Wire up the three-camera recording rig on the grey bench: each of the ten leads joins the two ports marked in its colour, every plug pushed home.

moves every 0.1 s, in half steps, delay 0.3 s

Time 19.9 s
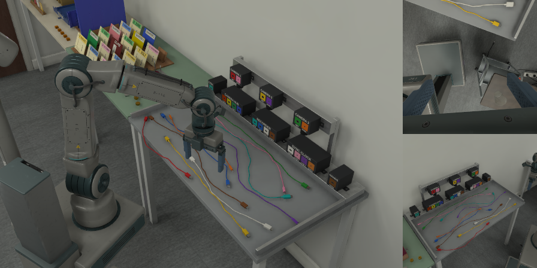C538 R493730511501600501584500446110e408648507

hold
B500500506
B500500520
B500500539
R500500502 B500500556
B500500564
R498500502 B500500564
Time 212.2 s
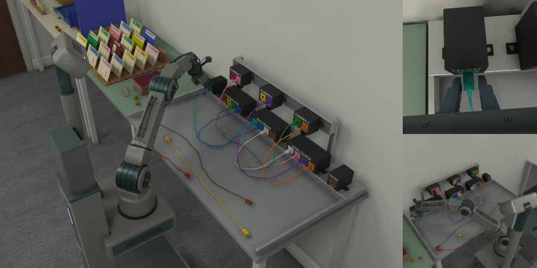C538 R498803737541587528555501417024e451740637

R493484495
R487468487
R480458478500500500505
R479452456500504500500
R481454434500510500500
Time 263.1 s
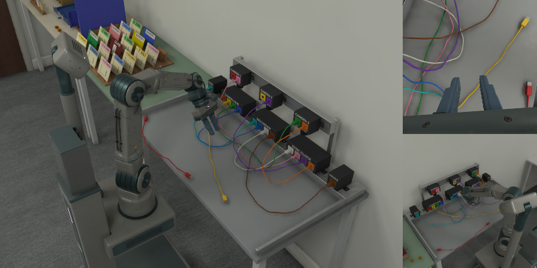C538 R504782613539587469438500422029e429699569

R512534402500538498500
R511538404498538500500
R511542406498538500500
R509546409500536500500
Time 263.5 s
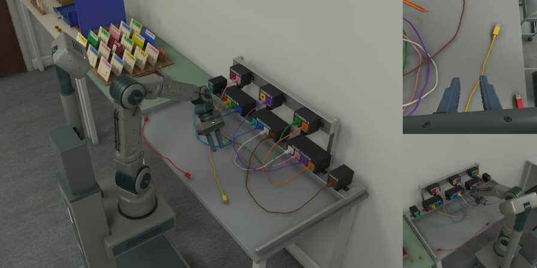C538 R507788592529587460419500442029e429698566

R508546419500530500500
R505544431500522500500
R503534451500512500500
R503524468
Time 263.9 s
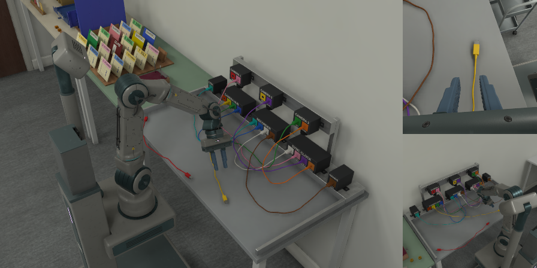C538 R510797573517587453406500466029e433699568

R503514486
R502508496
hold
hold
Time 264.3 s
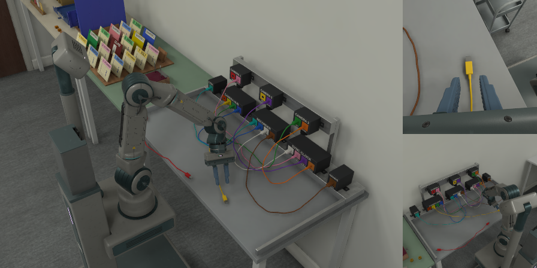C538 R511804562512587452403500476029e437700571

hold
R502508496
R503520488
R504534481
R506542477
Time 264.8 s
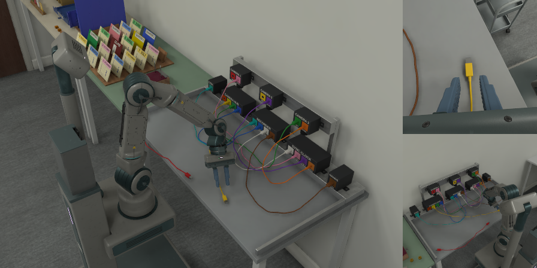C538 R511805561512587452403500476029e438700572

R506540481
R505532485
R501522490
R499516494
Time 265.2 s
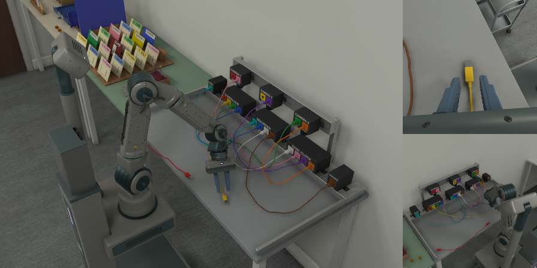C538 R512811558512587452403500476029e442701575

hold
hold
R502500500500502500500
R502500500500502500471
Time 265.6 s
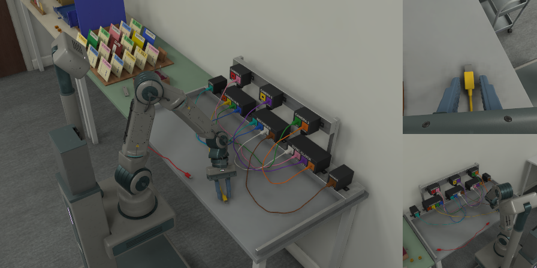C538 R512816555512587452403500476029e446702578

hold
hold
hold
hold
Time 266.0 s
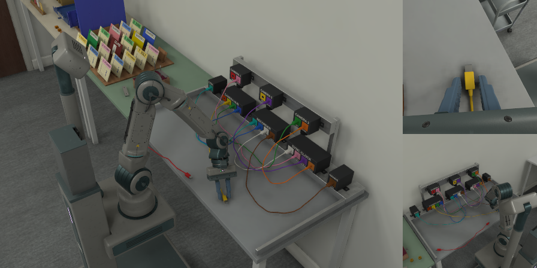C538 R513817555512587452403500477013e446702578

hold
R500494500
R498486502500498500500
R499468510500494500500
R502452516500488500500
R505440526500480500500
R505434532500472500500
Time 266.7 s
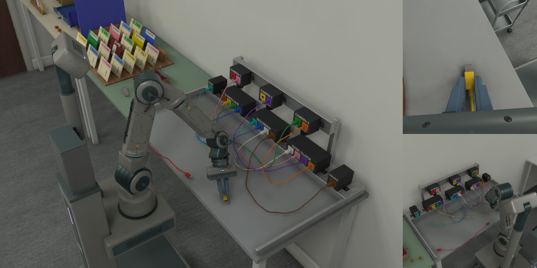C538 R513816555512587452403500476013e445702577

R506434540500466500500
R506436544500464500500
R507440546498464500500
R507442550500464500500
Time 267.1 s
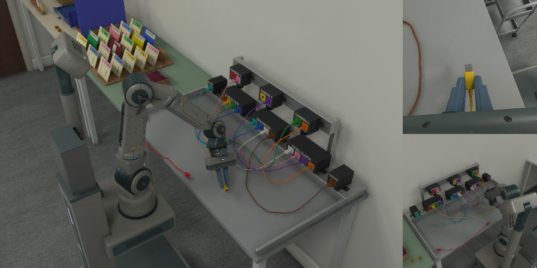C538 R513806559517587453406500466013e436699569

R507444552500464502500
R509446553500464502500
R510448555500462500500
R512450557500462500500
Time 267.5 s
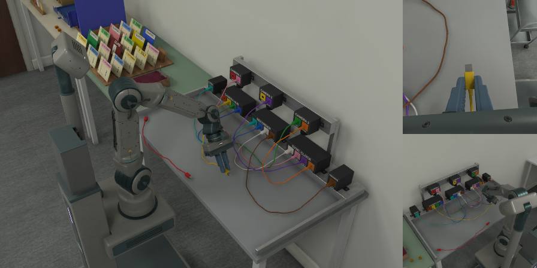C538 R514791570530586460420500440013e427698561

R512454559500464500500
R514456561500464500500
R514458563500464500500
R516460563500464500500
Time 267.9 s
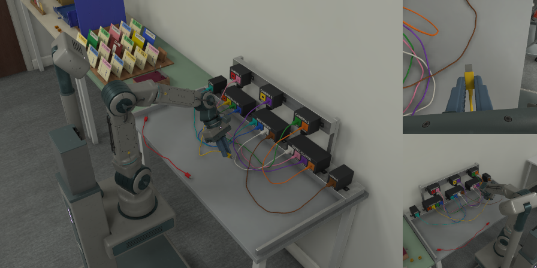C538 R515781580538586468436500423013e423698556

R519464566500464500500
R519466566500462500500
R521468566500462500500
R523472566500464500500
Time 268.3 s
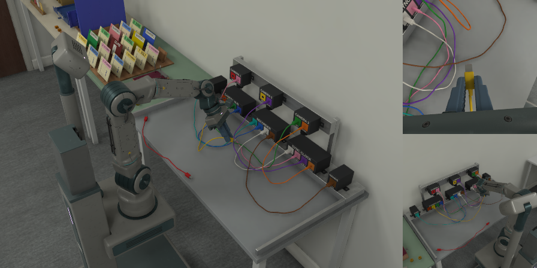C538 R519771594546586480461499408013e423698556

R527476568500464500500
R527478568500464500500
R531482569502464500500
R531484569502462500500
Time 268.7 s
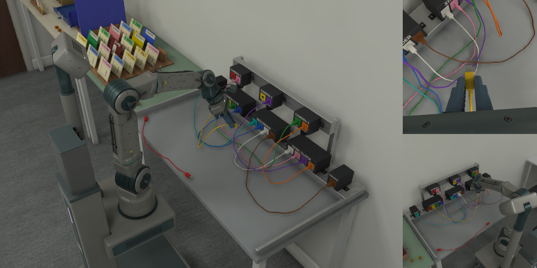C538 R523764608550586492487499401013e425698560

R535490569500462500500
R535492567500464500500
R539498566500464500500
R540500562500464500500
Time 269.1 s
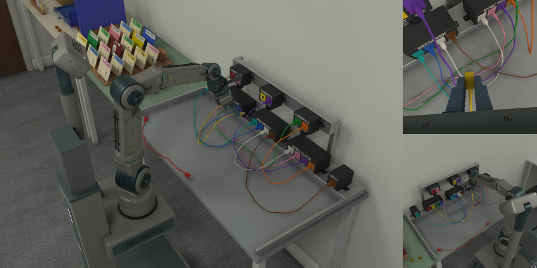C538 R529760623550586506513499401013e430699567

R544506560500464500500e536516557
R544508558500468500500
R541512552500476500500
R538514540500486500500
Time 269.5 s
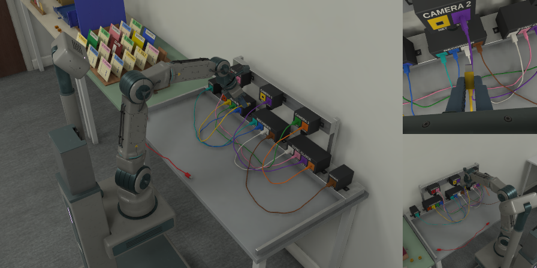C538 R536759636547587518538498408013e437700577

R527512527
R518506516
hold
R504500502
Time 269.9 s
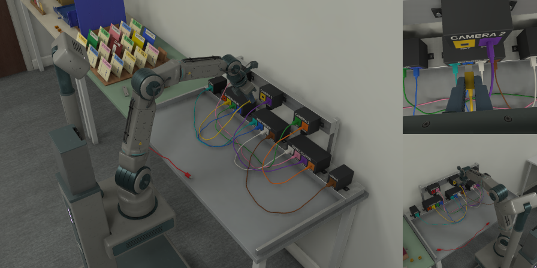C538 R544761646543587525553498415013e445704588

hold
hold
hold
R502500502
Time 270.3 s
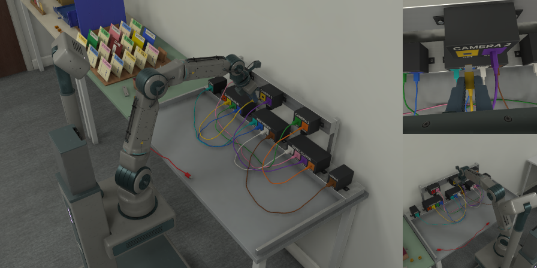C538 R547763649542587526554498416013e447705590

R507502505502500500500
R511502507
R513500507
R513500507
R513500507
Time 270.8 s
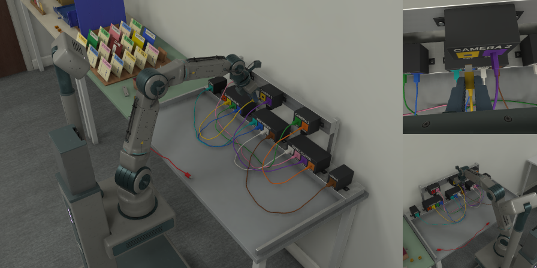C538 R548763650543587526554499416013e447706591

R513500509
R515500509
R515500509
R515502511
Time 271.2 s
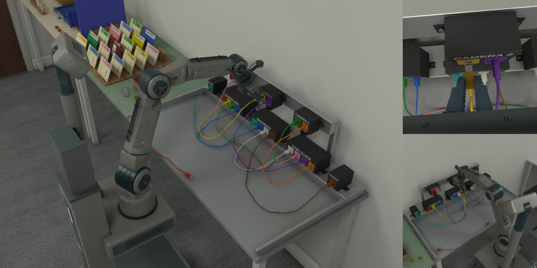C538 R550763651543587527554499416013e450707593

hold
R511502507
hold
hold
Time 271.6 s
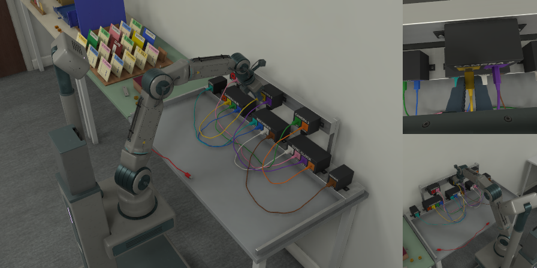C538 R552763653542587526554499416013e452708595

R517504510502500498500
R523506514
R524506516
R515506511
R507504505
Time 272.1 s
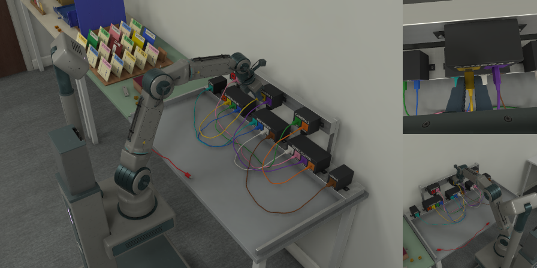C538 R553763653541587526554499416013e453709595

R500502500
R498500500
hold
hold
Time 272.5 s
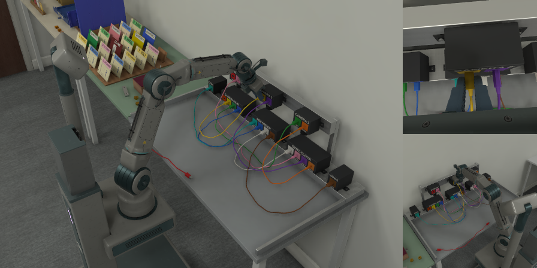C538 R554763653541587526554499416013e453709596

R500500500500500500510
hold
hold
hold
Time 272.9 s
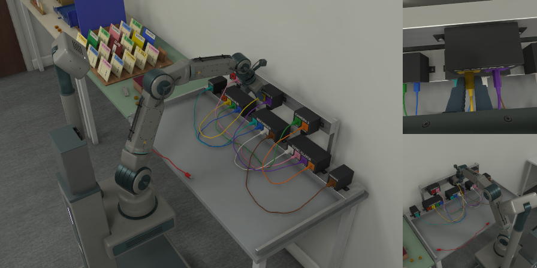C538 R554763653542587526554499416013e452709595

hold
R498496498
R496490496
R489478491
R481464488500500500512
R468460481500504500500
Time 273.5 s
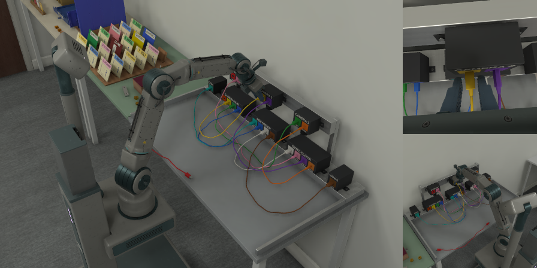C538 R553763653542587526554499416023e452709595

R455464472500510500500
R444478465500520500500
R438494460498528500500
R438510460498534498500
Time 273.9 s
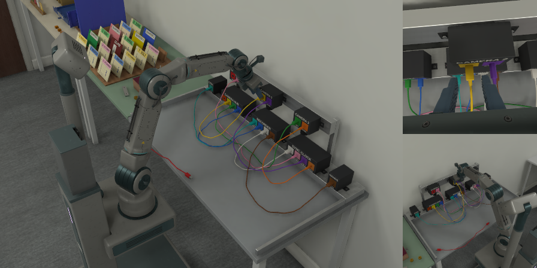C538 R549756651543587526554499416035e449706591

R438516460498536498500
R440520460498536500500
R440522462496536500500
R440526462496538500500
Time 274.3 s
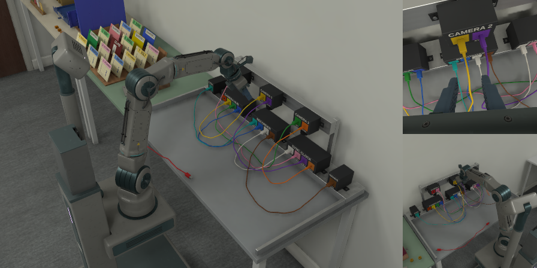C538 R539754644546587519540499409035e438702582

R440526462498538500500
R442528462498538500500
R442528462498536500500
R442530462498536500500
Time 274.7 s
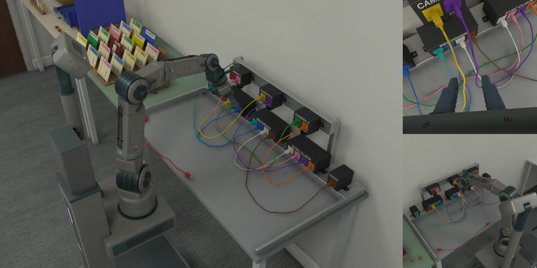C538 R525759635550587503512497401035e431699574

R442530462498538500500
R444532463496538500500
R444534463496536500500
R444534461498536502500
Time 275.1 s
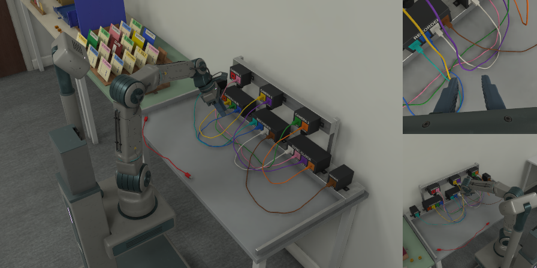C538 R513765627549586489486496401035e428699567

R444534459498538502500
R446538461498538502500
R448540463498536502500
R448540463498536502500
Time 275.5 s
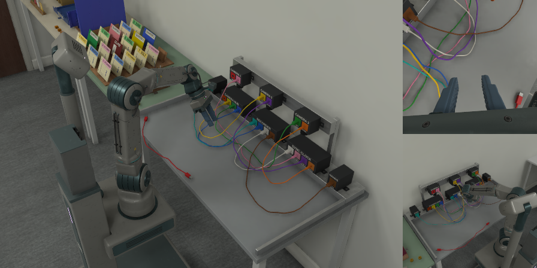C538 R501772619544586475460494408035e427699564

R448540463498538500500
R450542463498538500500
R452544463498536502500
R456548462498536502500
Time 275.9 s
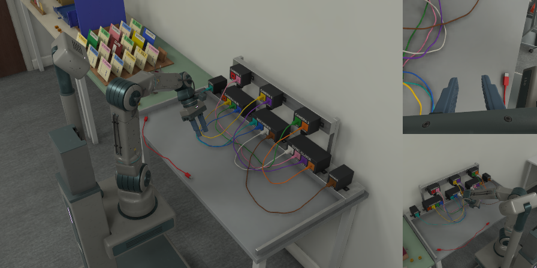C538 R490781611535586464438492422035e426698563

R456552462498534502500
R462556466500528502500
R469558467500520502500
R479550474500512502500
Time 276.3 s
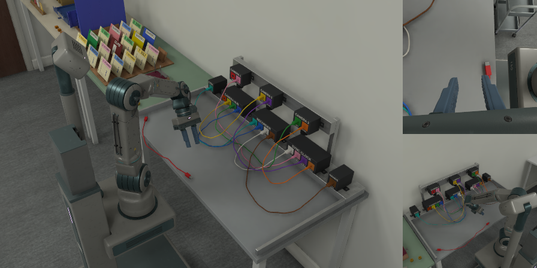C538 R480790603523586455420491441035e426698563

R488538483
R497524492
R500512496
hold
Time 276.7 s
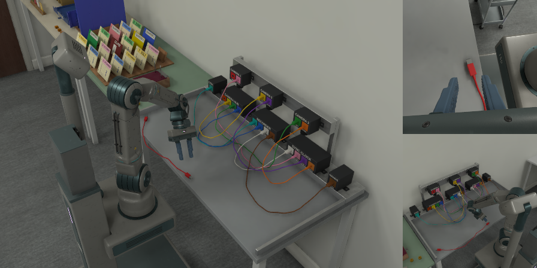C538 R474800597515586451412490454035e427699566

hold
R500502500
R502506496
R503514492500502500500
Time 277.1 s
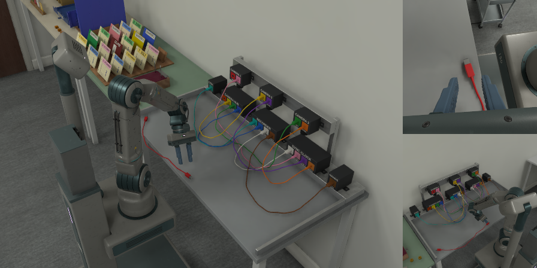C538 R473805595515586451411490455035e427699567

R505524485500504500500
R504534481500506500500
R506534481
R504532483500504500500
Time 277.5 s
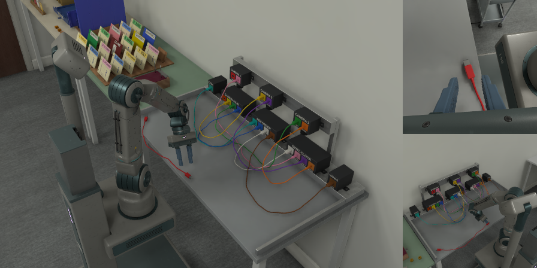C538 R473807594514586451411490456035e428699568

R503526488
R503522492
R501516494
R502510496
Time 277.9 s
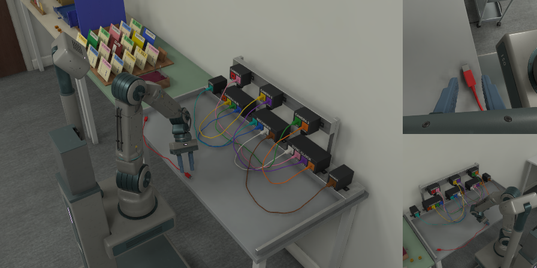C538 R474814590512586451410489459035e430699572

R500504498
R500502498500500500466
hold
hold
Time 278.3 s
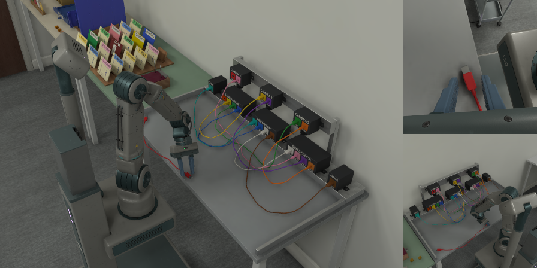C538 R475816589513586451410490459034e431699575

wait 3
R500494502
R500486504500498500500
R501466514500494500500
R505446526500488500500
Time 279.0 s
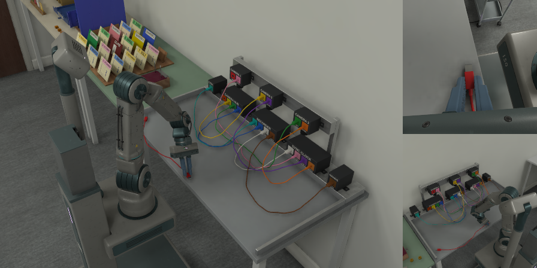C538 R475817589513586451410490459013e431699575

R504430544500478498500
R504424560502470498500
R501426572502466498500
R502434578500462500500
